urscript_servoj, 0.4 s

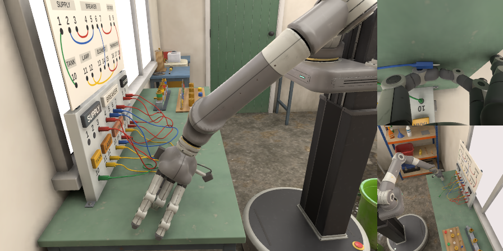R joints -68 75 -47 85 -89 -22 82, 695 387 11, 54 9 -84, 6 99 14, 0, tips 0 -14 156, 30 108 169, 0 7 158, -30 101 173. Torso joints 818. Camera 623 925 479, -5 -91 -41, -100 7 -4
servoj([-1.1818, 1.3024, -0.8155, 1.4864, -1.5615, -0.3833, 1.4395])
rq_move(255)
set_thumb([0.000, -0.014, 0.156])
set_index([0.030, 0.108, 0.169])
set_middle([0.000, 0.007, 0.158])
set_ring([-0.030, 0.101, 0.173])
set_torso([0.818])

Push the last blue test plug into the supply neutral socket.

servoj([-1.1696, 1.2387, -0.7690, 1.5501, -1.4668, -0.3665, 1.1937])
set_thumb([0.000, -0.003, 0.148])
set_index([0.030, 0.104, 0.172])
set_middle([0.000, -0.010, 0.145])
set_ring([-0.030, 0.098, 0.174])
